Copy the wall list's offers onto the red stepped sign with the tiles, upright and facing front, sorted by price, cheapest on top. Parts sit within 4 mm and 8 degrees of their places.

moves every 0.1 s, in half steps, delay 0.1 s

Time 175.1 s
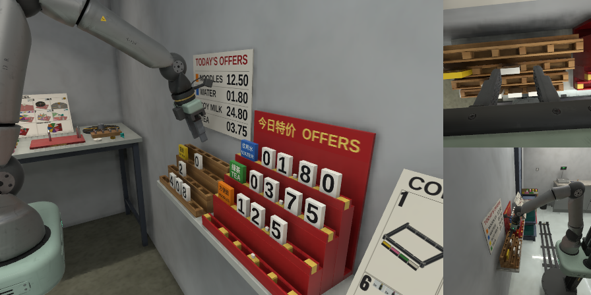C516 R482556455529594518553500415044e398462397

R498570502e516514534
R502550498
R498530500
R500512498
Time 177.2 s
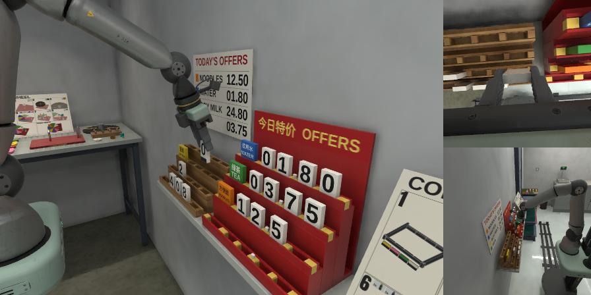C516 R490554429529594519554500416035e397460388

R538498398
R543498399
R547498400
R549496402
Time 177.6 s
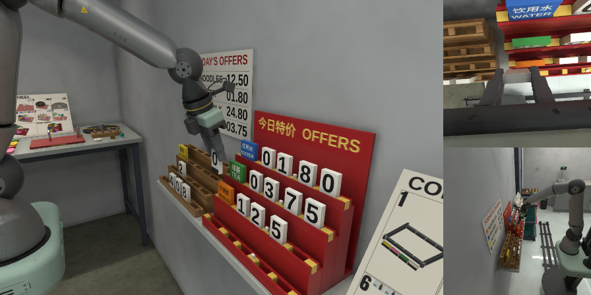C516 R500554403529594518554500416035e401461385

R554496405
R556498406
R561498408
R563498409
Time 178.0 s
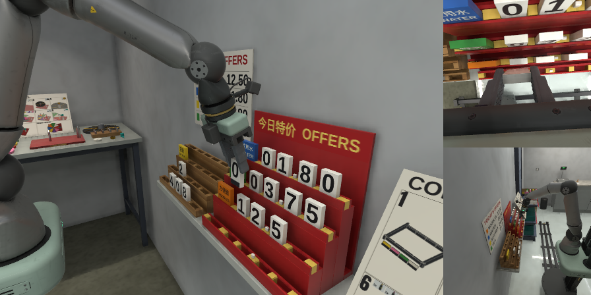C516 R513553382529594518553500415035e413464384

R566500413e573530497
R568500415
R569510418
R567524419
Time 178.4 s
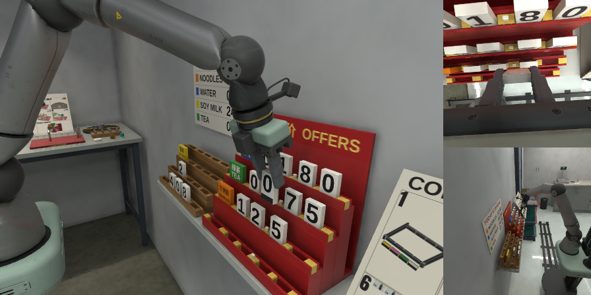C516 R526553366529594518554500416035e425470383

R553544435
R532562462
R513562483
R503550495
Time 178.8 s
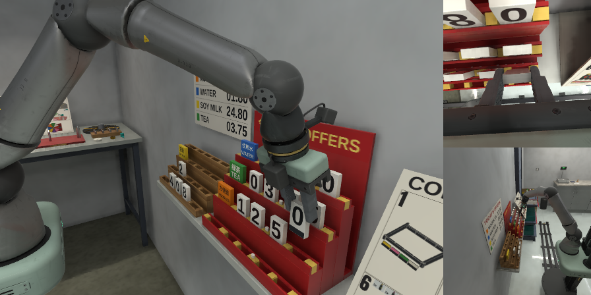C516 R536564354529594519554500416035e440479378

R500530500
R500512500
hold
hold
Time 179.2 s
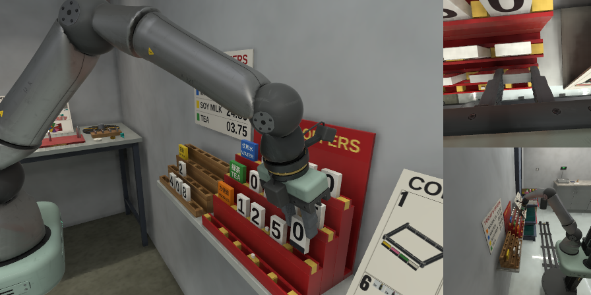C516 R536569353529594518553500415035e442481377

hold
R498508502
R498518500
R500524500
R502526500
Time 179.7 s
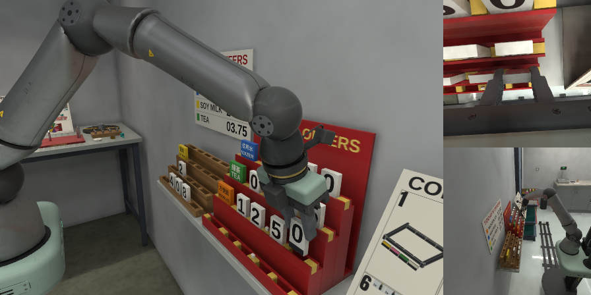C516 R536571354529594518553500415035e443481377

R500522500
R500516500
R500508500
R500504500
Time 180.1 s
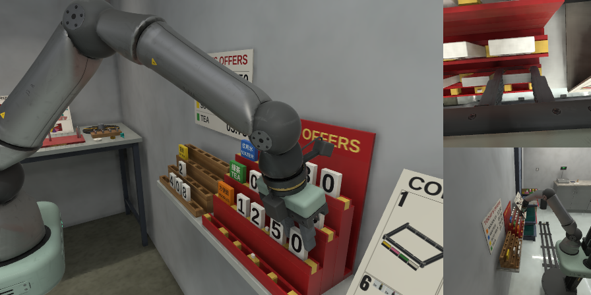C516 R536576354529594518553500415035e444483377

hold
hold
R500502500500500500510
R500502500500500500509
hold
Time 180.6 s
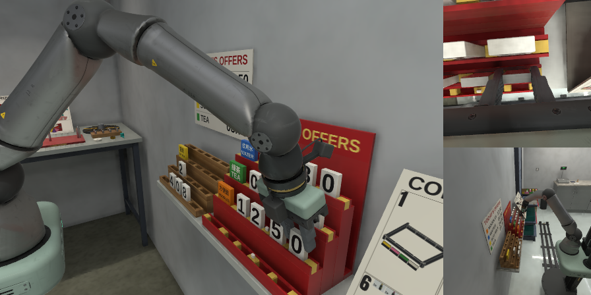C516 R536576353529594518553500415045e444483377

hold
R500484500
R500460500
R499432504
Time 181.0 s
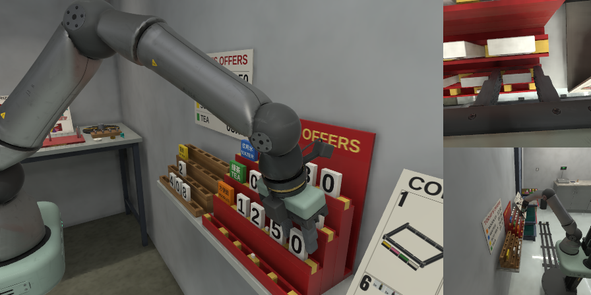C516 R536575354529594518553500415044e444482377

R496412511
R483416530e461472521
R468436559e449466534
R458460581500500502522e441462533
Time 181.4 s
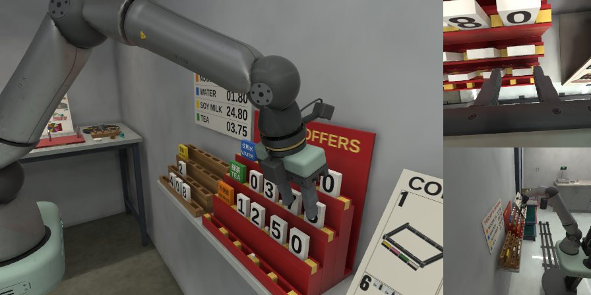C516 R535558357529594518553500415044e437477379

R453478588e438464529
R452490592
R450496594
R450496592
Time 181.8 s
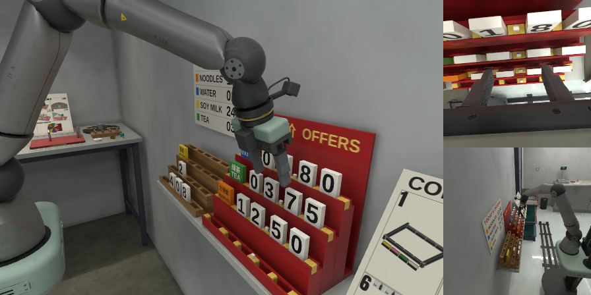C516 R523552378529594518553500415066e420468387

R450496592
R450498592
R450498592
R450496592
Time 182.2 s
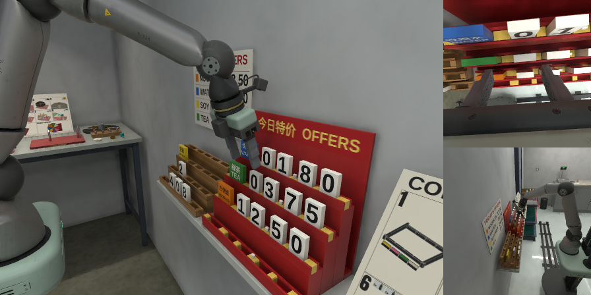C516 R513552396529594518553500415066e411464388

R450496594
R450498592
R450498592
R450498592
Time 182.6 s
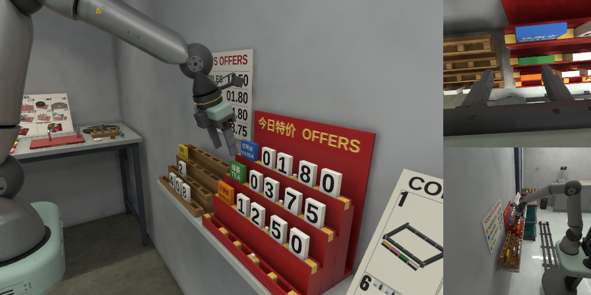C516 R501551417529594518553500415066e402462389

R450498594
R450498594
R450496592
R450496592
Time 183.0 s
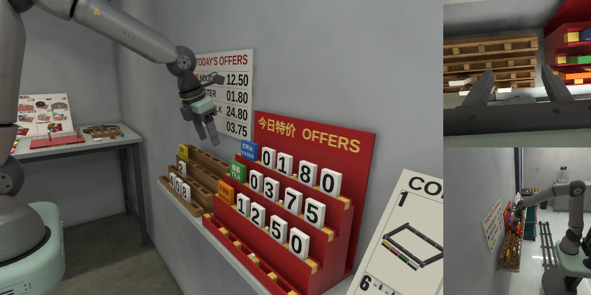C516 R489550440529594518553500415066e397461392

R452496592
R452498592
R450498592e490506536
R450504592
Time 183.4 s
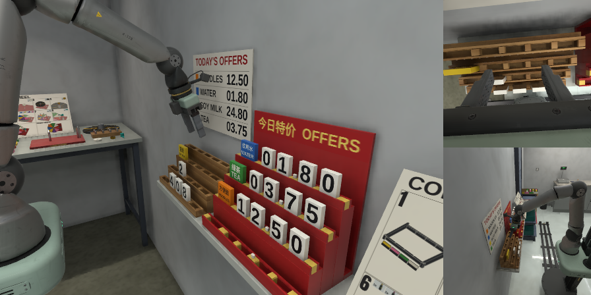C516 R479550458529594518553500415066e395462396

R450512592
R458532581
R465556565
R477572543
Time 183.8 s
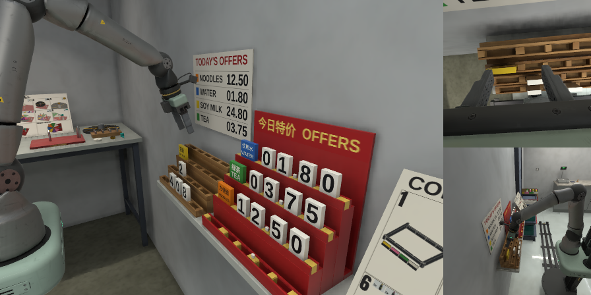C516 R468553478529594518553500415066e394464406

R489576518
R496566503
R502548498
R500528498
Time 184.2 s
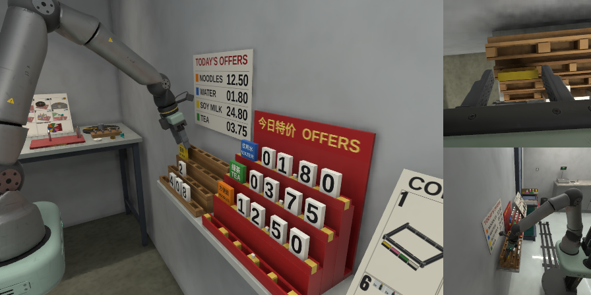C516 R465569483529594518553500415066e396468414

R500512500
hold
hold
hold
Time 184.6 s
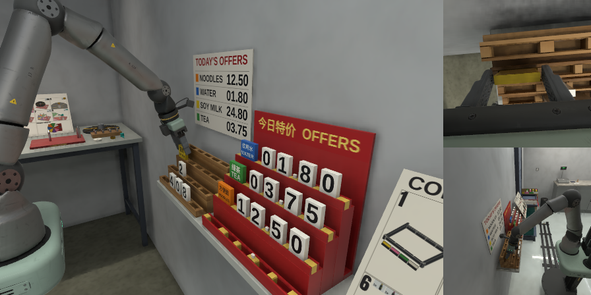C516 R465573483529594518553500415066e397469416

R500500500500500500482
hold
hold
hold
R500484500
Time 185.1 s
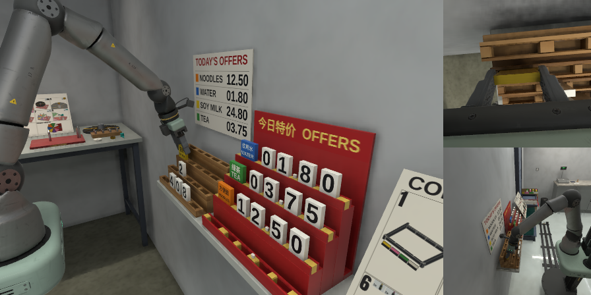C516 R465573483529594518553500415057e397469416

R500456498
R500438480
R505436448
R510454419
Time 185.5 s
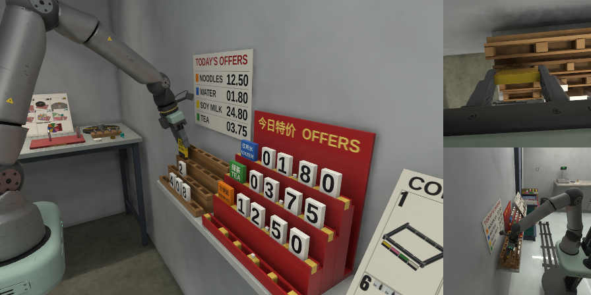C516 R465565481529594518553500415057e395466411

R510484401
R511508394
R513518392
R517522391498500500500
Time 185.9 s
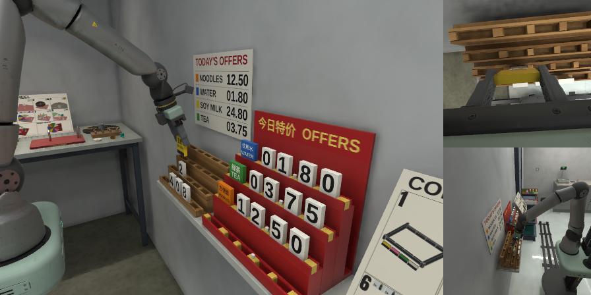C516 R467560461529594519553501415057e393461396

R523524394
R530524397
R536524398
R545524402
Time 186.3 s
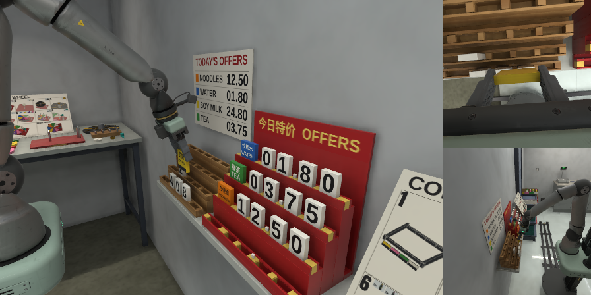C516 R474565435529594518554500416057e392459386

R552524407
R557526410
R561530412
R559534420
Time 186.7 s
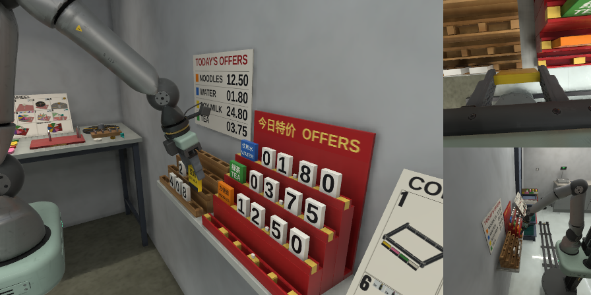C516 R486571414528594518553500415057e401461388

R549540434e556518518
R534540453
R520538474
R508526486
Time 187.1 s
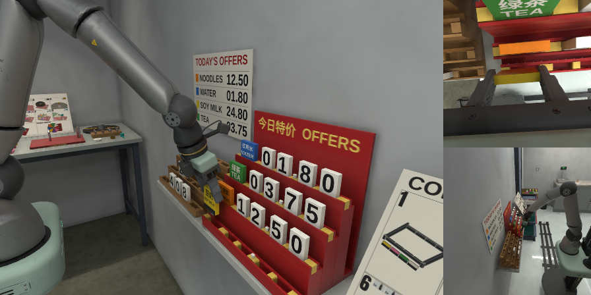C516 R495580401528594518553500415057e412465391

hold
hold
hold
hold
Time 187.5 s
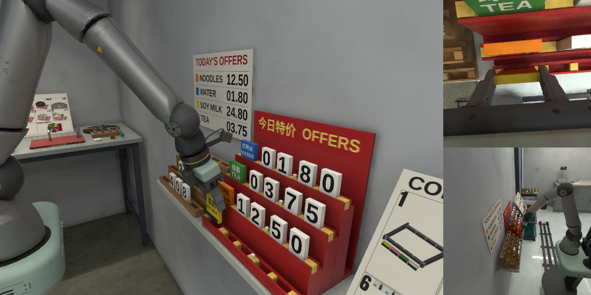C516 R496582400529594518553500415057e413465391

R500508500
R500516500
R500524500
R500526502
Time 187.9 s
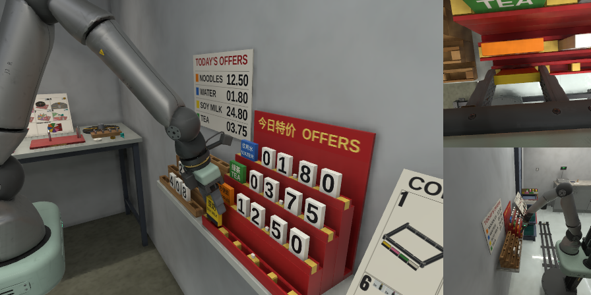C516 R496586400528594518553500415057e415466391

R500522500
R500516500
hold
R500502500
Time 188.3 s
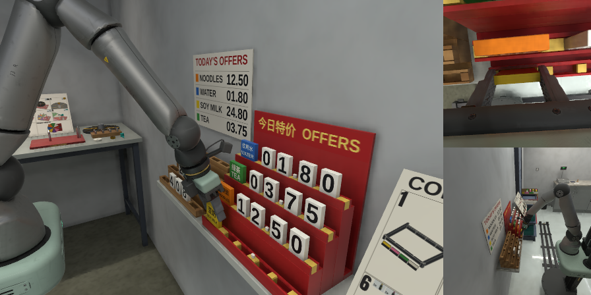C516 R496589400529594518553500415057e418467391

hold
hold
R500500500500500500510
R500500500500500500508
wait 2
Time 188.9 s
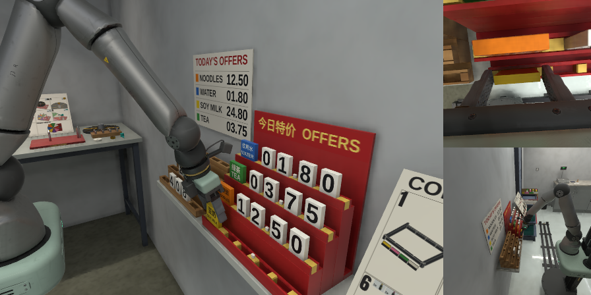C516 R496589400529594518553500415065e418467391

R500488500
R500464500
R499436504
R497416509
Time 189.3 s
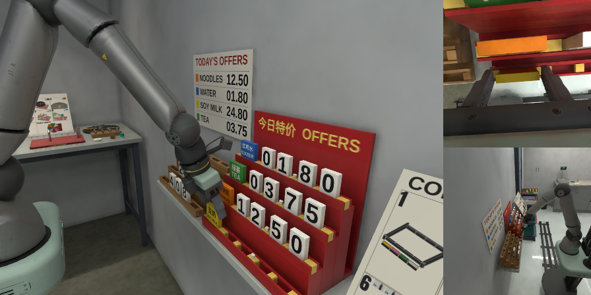C516 R496586400529594518553500415065e415466391

R488414524
R477428551
R468450573500500500478
R462466584
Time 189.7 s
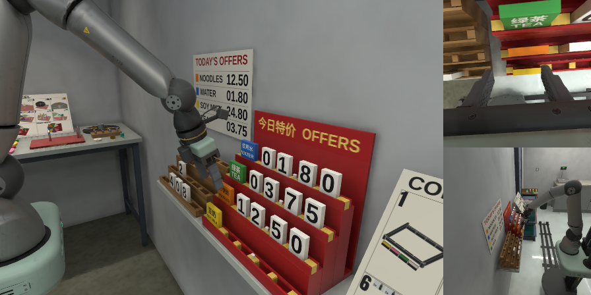C516 R493568407529594518553500415065e402461388

R460476591
R460482593
R460486591
R458488591
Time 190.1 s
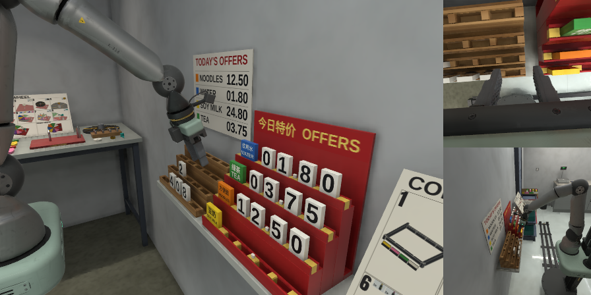C516 R484562426529594518553500415043e395460387

R458488591
R458488593
R460496591
R460508591
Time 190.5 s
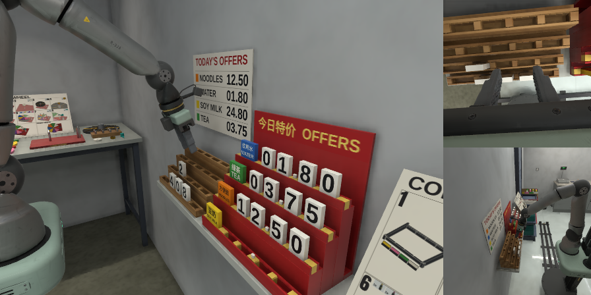C516 R475559446529594518553500415043e393460390

R465532577
R475564551e508514557
R489578526
R496576511
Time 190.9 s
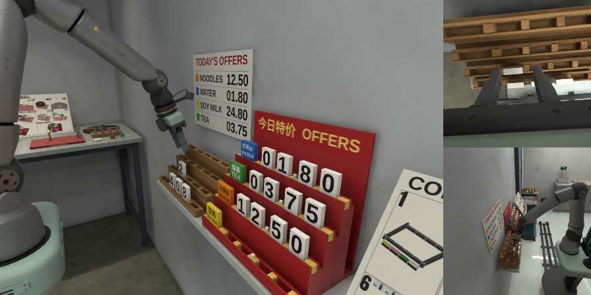C516 R467566462529594518553500415043e394462400

R500562500
R500546498
R500526498
R500510500
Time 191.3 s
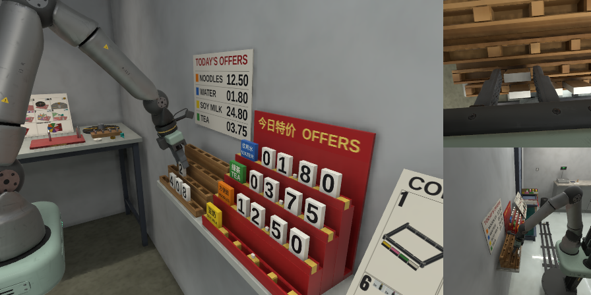C516 R467580464529594518553500415043e398466409

R500502500
hold
hold
R500500500500500500483
hold
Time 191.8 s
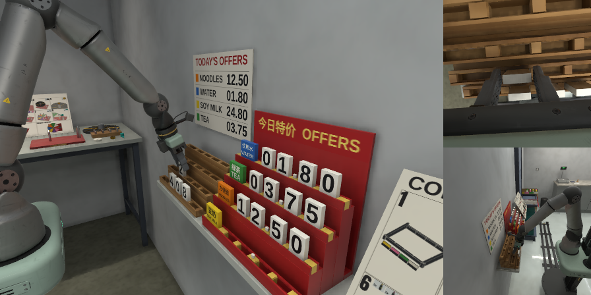C516 R467582464529594518553500415043e398466409

hold
hold
R500486500
R500462500
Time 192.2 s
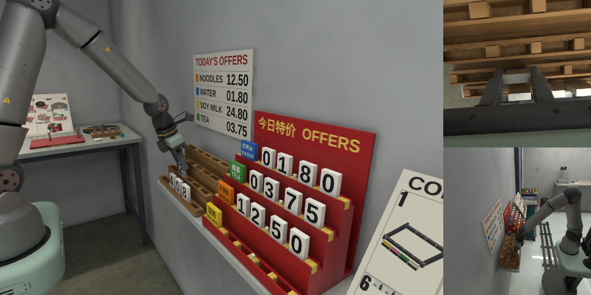C516 R467581464529594518553500415035e398466409

R506440487
R516430465
R530440440
R539462422
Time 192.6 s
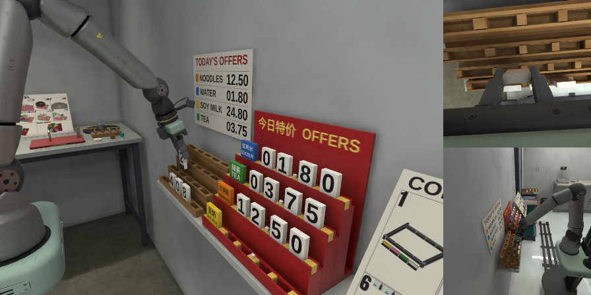C516 R469568458529594518553500415035e395463401

R543484413
R544496409
R544502409
R546502406
